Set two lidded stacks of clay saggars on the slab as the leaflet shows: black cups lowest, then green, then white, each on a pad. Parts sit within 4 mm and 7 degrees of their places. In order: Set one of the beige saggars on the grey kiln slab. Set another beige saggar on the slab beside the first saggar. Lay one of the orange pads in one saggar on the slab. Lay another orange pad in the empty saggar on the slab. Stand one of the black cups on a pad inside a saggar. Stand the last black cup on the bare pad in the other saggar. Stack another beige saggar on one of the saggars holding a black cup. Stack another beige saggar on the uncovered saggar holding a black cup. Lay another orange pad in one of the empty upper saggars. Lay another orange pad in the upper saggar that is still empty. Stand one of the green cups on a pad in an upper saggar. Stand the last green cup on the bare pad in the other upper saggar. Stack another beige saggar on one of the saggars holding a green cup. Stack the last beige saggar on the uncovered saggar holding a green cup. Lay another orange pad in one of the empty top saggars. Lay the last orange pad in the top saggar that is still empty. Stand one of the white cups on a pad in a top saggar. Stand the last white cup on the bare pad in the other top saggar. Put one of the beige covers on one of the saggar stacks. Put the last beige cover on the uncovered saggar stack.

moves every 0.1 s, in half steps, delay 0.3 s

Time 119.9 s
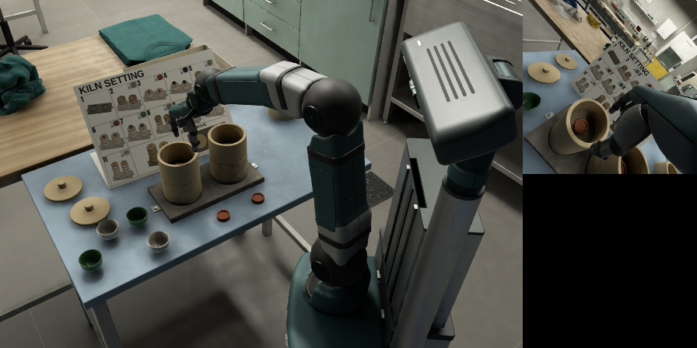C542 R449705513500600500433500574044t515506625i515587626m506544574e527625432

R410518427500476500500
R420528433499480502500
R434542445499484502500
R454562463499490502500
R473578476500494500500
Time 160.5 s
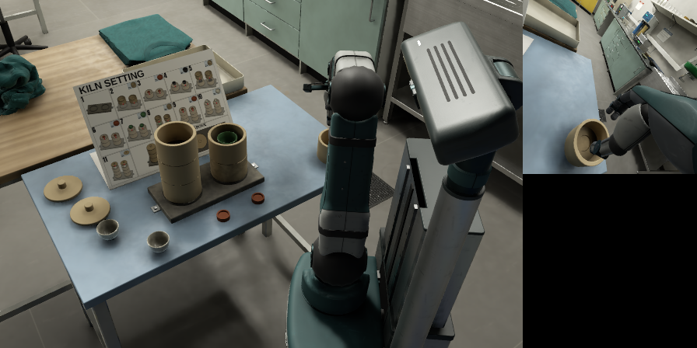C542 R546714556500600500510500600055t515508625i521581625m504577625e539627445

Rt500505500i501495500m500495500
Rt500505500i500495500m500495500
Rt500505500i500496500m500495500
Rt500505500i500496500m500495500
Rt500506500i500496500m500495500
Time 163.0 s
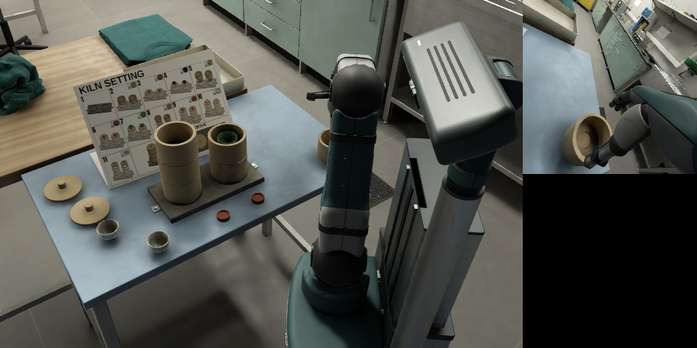C542 R550722557500600500513500599096t515488622i521605623m504608623e541629450

R506508502
hold
hold
hold
hold
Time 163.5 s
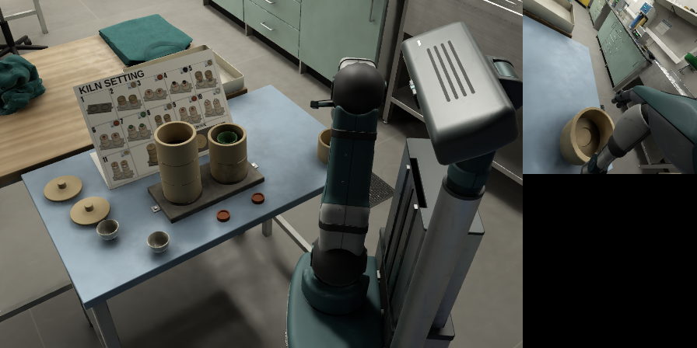C542 R553729558500600500515500599096t515481620i521612621m504613621e542630454

hold
R500510500
R500520500
R500536500
R500546500
R500546500
R500540500
R500528500
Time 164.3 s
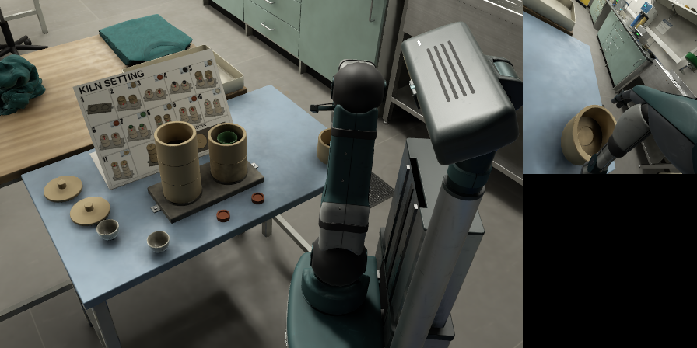C542 R553733558500600500515500599096t515481619i521612621m504613621e542631456

R500518500t500504502i500494503m500494503
R500508500t500513505i500488505m500488504
R500504500
Rt500501500i500501500m500489502
Rm500487500
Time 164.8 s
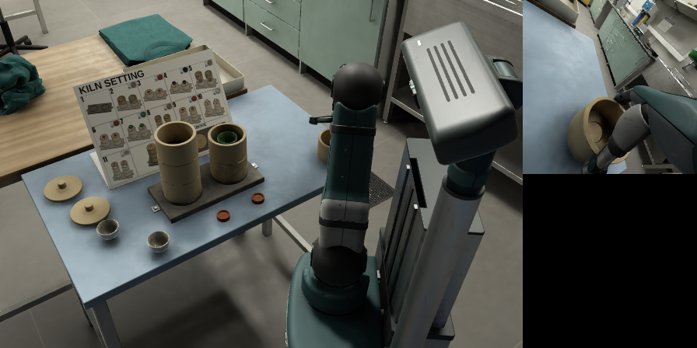C542 R553742558500600500515500599096t515481620i521612621m504613622e543634461

Rt500507502i499495502m500498500
Rt500519505i499486504m500497501
Rt500530506i499480505m500494501
Rt500531505i500479505m500490501
hold
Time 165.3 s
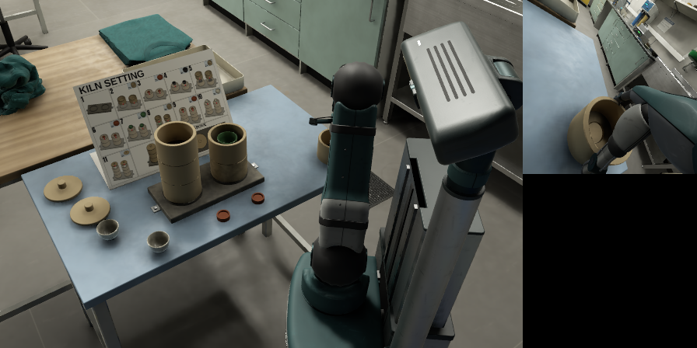C542 R553742558500600500515500599096t515482620i521610622m504600625e543634461

Rt500527504m500489501
Rm500488500
R500500500
R500496500
R500490500
R500478500
R500456500
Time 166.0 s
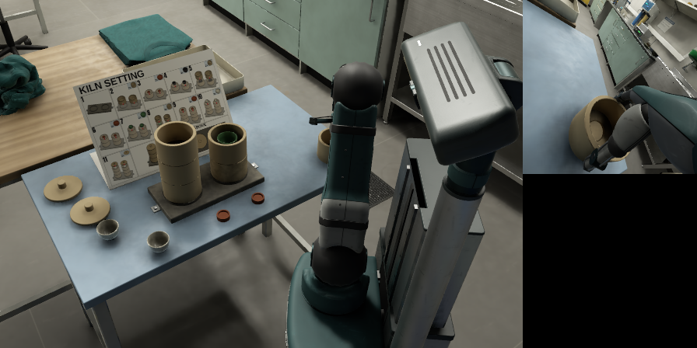C542 R553742558500600500515501599096t515489623i522610622m504604625e543634461

R500434500t500525503m500485501
R499412498
R491400496500498500500
R472404490500494500500
R450418485500490500500
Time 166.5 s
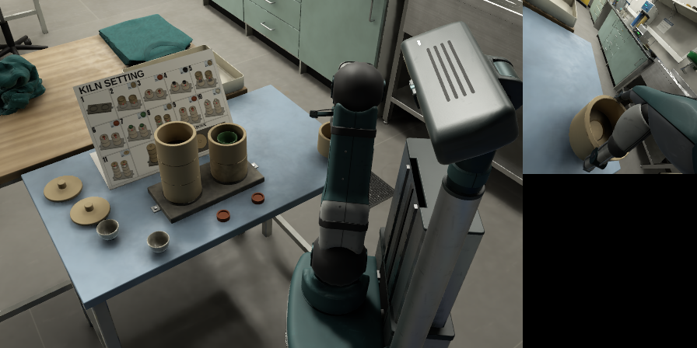C542 R553734558500600500515500599096t515488623i522610622m504604625e542632457

R427436479500484500500
R410450474500482500500
R400458472500480500500t499523503i499476506
R398460471500478500500
R397460469500478500500
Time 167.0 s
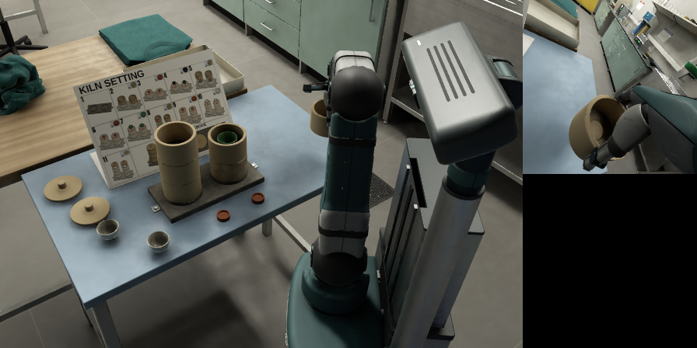C542 R544713555500600500508500600096t516489623i522611622m504605625e539627444

R395460468499478502500
R395462468499478502500
R394462470500476500500
R394460470500476500500
R394460470499476502500
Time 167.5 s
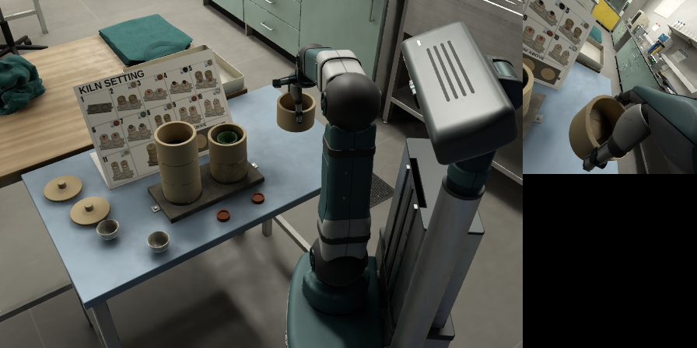C542 R522703548501600500490500600096t516489623i522611622m504605625e535624434

R397462469499478502500
R400464470499478502500
R410472472499480502500t498522503i499475506
R419484477499482502500
R437508481499486502500
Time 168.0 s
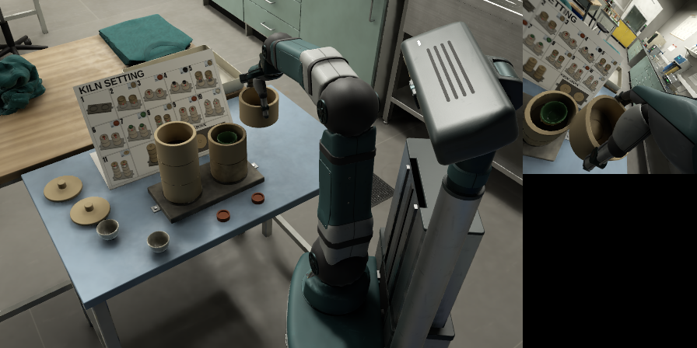C542 R494693539501600500468500595096t516489623i522611622m504605625e533624431

R454526486499490502500
R472536490
R486536496
R494528498
R498516499
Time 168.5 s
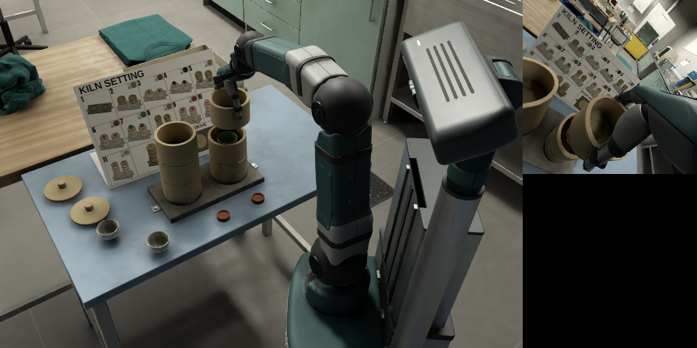C542 R476692534501600500455501589096t515489623i521610622m504604625e531624432

R499506498
hold
hold
hold
Rt498521503i500474506
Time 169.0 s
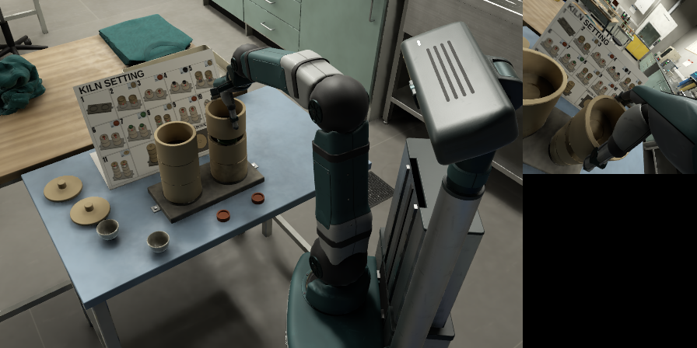C542 R474699534500600499455500589096t515489623i521610622m504604625e530625433

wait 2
R501502498502498501500
R501508498
R501514496
R501516498
R501514498
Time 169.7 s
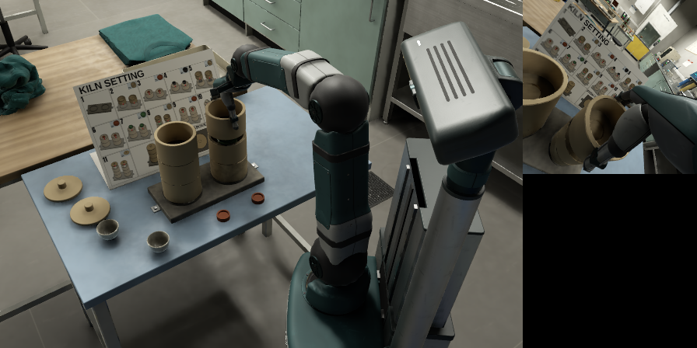C542 R474699533500600500454500589096t515488623i522610622m505604625e530625433

R500510500t499514503i499480505m500488501
R500506500500500500500t500505501i500494502m500496500
R502504501t500499500i500501499m500501500
Rt500498500i500503498m500504499
Rt500496499i500504497m500505498
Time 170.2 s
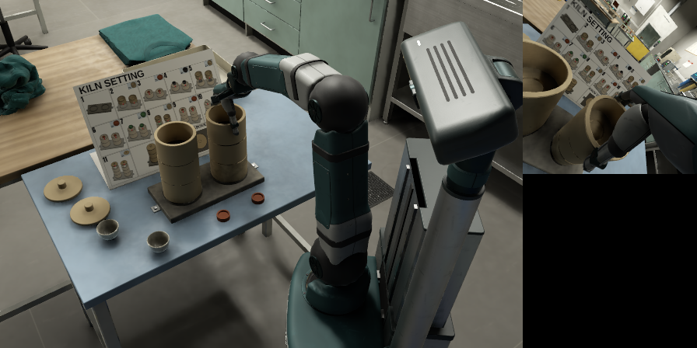C542 R474703533500600500454500589096t515488623i522609622m505604625e530625434

Rt500494497i499507496m500507497
Ri499507496
Rt500497498i499502499m499502499
Rt500500499i500498501m499501499
Ri500494504
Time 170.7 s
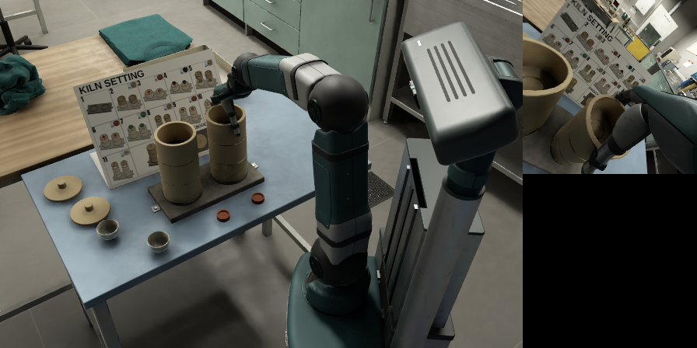C542 R475704533500600500454500589096t515482621i522615619m505610623e530625434

R500498500t500501500i500495503
R501492498
R501480498
R500464500
R500452500
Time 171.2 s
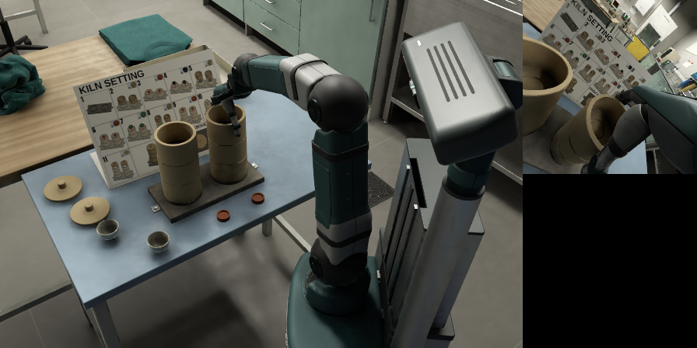C542 R475704533500600500454500589096t515480619i521614620m504613621e530625434

R500452500
R500460500
R500472500
R500482500
hold
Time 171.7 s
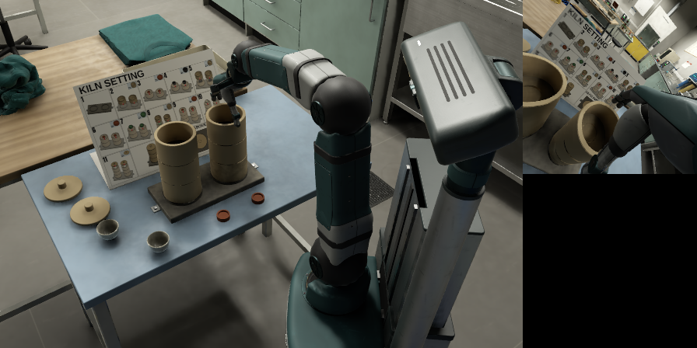C542 R475695533500600500454500589096t515480619i521613620m504613621e531624432

hold
hold
Rm500499500
Rt500502501i498498501m500484501
Rt500504503i496495503m500453491
Rt500506503i495494503m501438469
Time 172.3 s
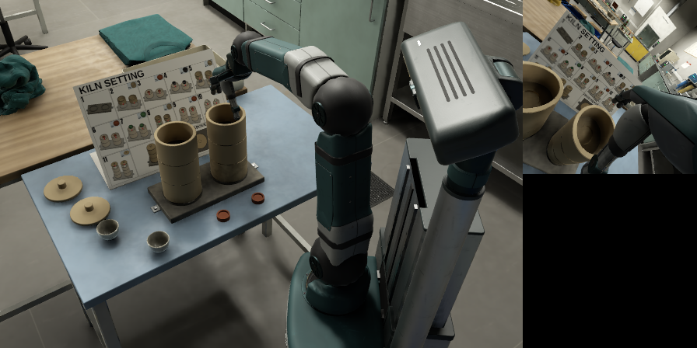C542 R475691533500600500454500589096t515480619i521613620m504613621e531624431

Rt501507504i496494503m502449455
Rt500504502m502474462
Rt500502501m501492480
Rm501498493
hold
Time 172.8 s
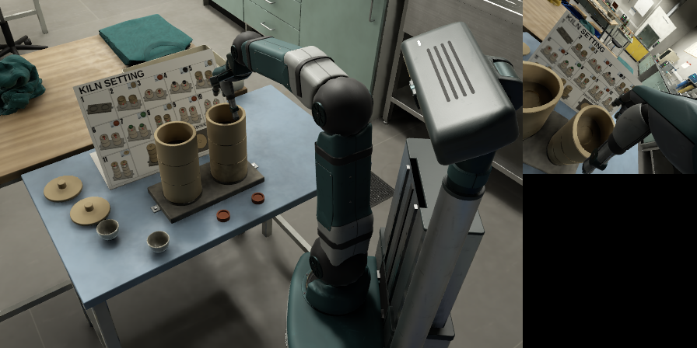C542 R475691533500600500454500589076t515486623i516607623m505548587e531624431

R500494500t500513501i499488501
R500486500t500512501i499487501
R509474498500502500500t500513501i500487501
R520462493500504500500t500511500i500490500
R537466487500506500500t500512500i500489500
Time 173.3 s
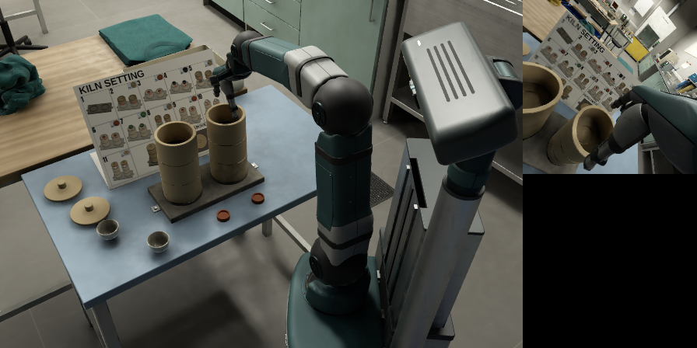C542 R475690533500600500454500589062t515494624i515598626m506544575e531624431

R552482483500508500500t500512500i500490500
R568506477498512499500t500511500i500491500
R580530470498514499500t500506500m500500499
R580554465500514500500t500501500
R570572463500512500500t500502500
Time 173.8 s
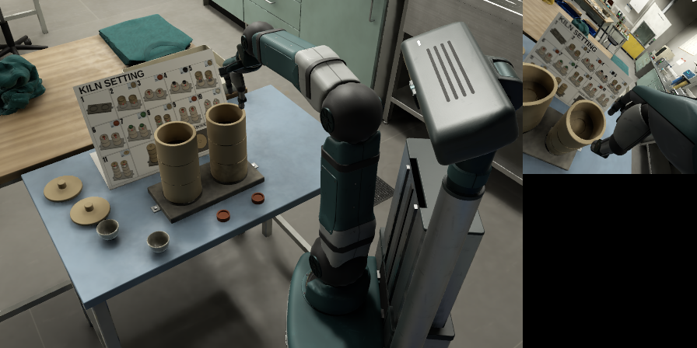C542 R483683530500600501459499591035t515512625i515581626m506544575e534624426

R549584461500508500500t500505499i500492498
R529594460t501515498i502483497m500500497
R511600459498498499500t500501500i500501500m500500501
R494604461498494499500m500500501
R484602467500492500500
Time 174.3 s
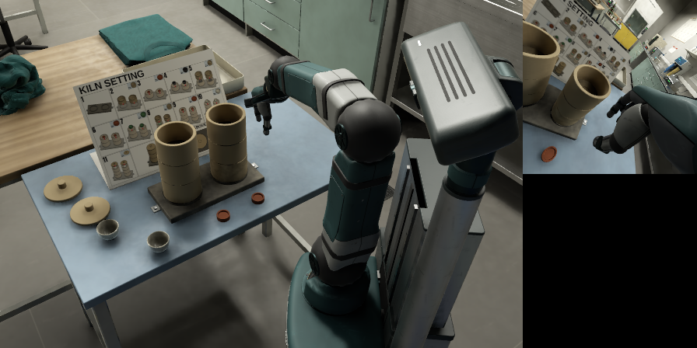C542 R499700520500600501468499595025t515518624i515573625m506544574e539624414

R480594472500492500500
R483586477500494500500i500501500
R490576485500496500500
R494564492500496500500
R495550497
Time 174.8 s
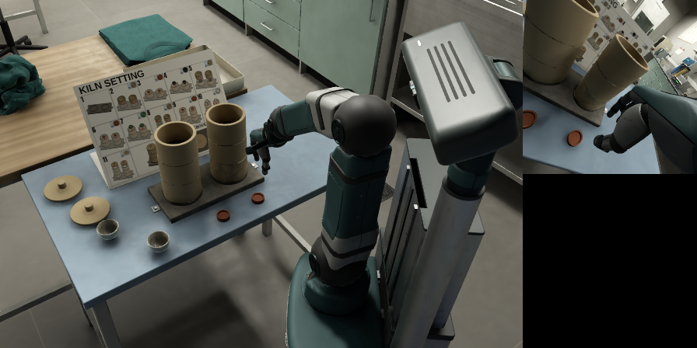C542 R497724512500600500464500593026t515518624i515576625m506544574e538623417

R497536497
R501524498
R500512500
hold
hold
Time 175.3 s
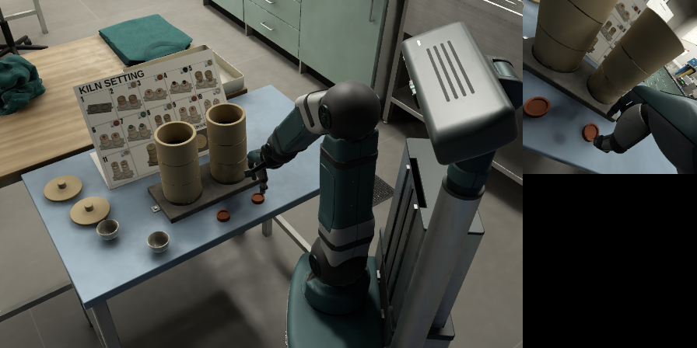C542 R496739510500600500461500592027t515518624i515576625m506544574e534624427

R500500500
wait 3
R500506500
R502514501
R502526501
R500534500
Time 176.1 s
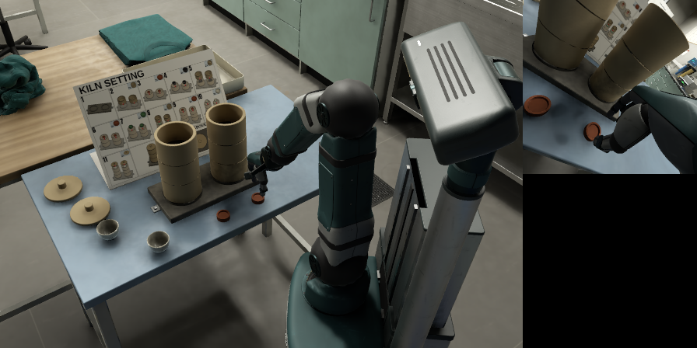C542 R496741510500600500461500592027t515518624i515576625m506544574e533624429

R500534500
R501530498
R501520498
R500512500t500506500i500494500
R499508502t500512500i500488500
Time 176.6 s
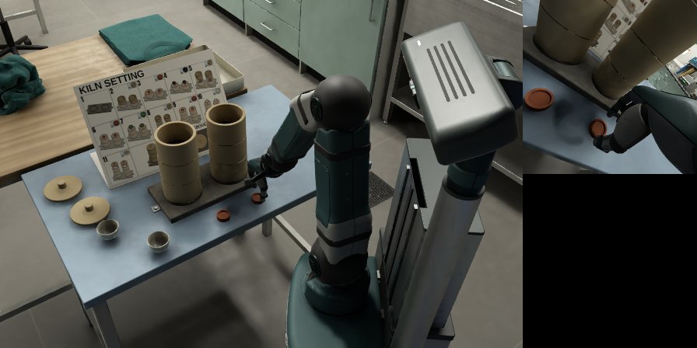C542 R496747510500600500461500592027t515518624i515576625m506544574e531625435

Rt500512500i500488500
Rt500502499i500498499
Rt501505498i501496498m500500497
Ri501495498
Rt501508499i501492499m500500497
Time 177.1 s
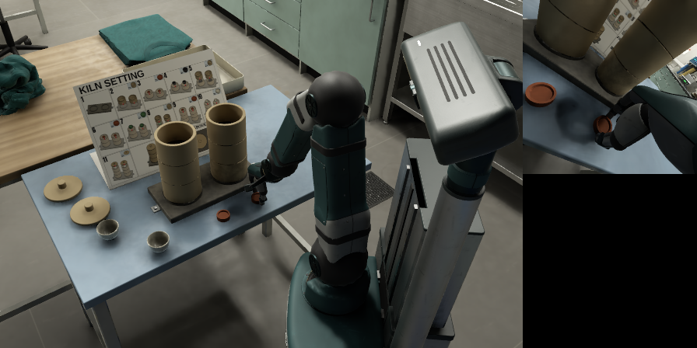C542 R496751510500600500461500592018t515524625i515570626m506544574e529626438

Rm500500497
Rm500500497
Rm500500497
R500498500
R500494500m500500497
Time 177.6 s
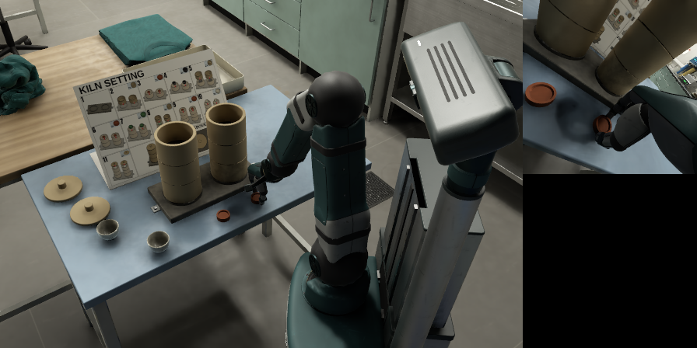C542 R496751510500600500461500592017t515524624i515569625m506544571e529626438

R500486500t500506499i500494499m500500497
R500478500t500504499i500496499m500500498
R502462499m500500501
R502442501
R500420500m500500502
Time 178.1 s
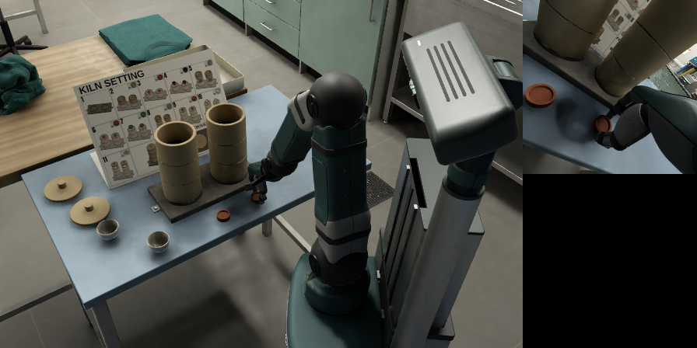C542 R496749510500600500461500592017t515524625i515569626m507544566e530625437

R500404500
R498394499
R494392498
R479396492498494499500
R460404485498488499500
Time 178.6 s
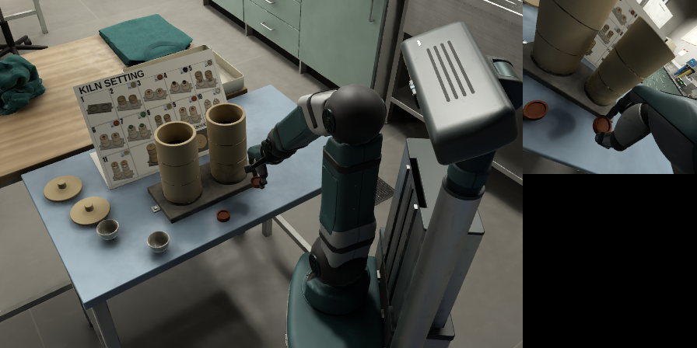C542 R496733510500600500462500592018t515524624i515570625m507544567e536623422

R437418479500482500500t500505499i501494499
R421430477500478500500t500506499
R410436480500476500500t500507499i501493499m500500499
R407440486500476500500m500501498
R406440494500480500500
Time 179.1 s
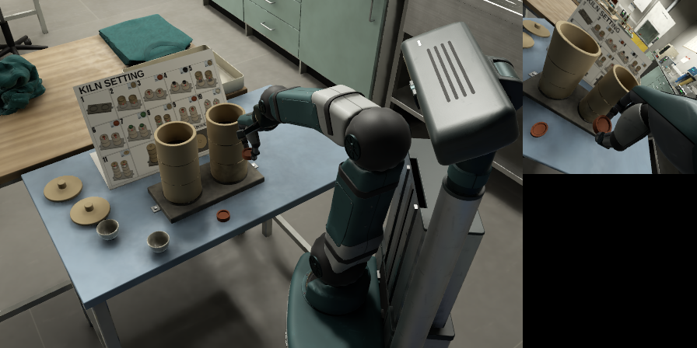C542 R491709508500600500456500590018t515524624i515570625m507544567e543624409

R406438502499482502500
R408440513499486502500i501493498m500500499
R414444519500488500500
R425452524500490500500
R436462524i501494499
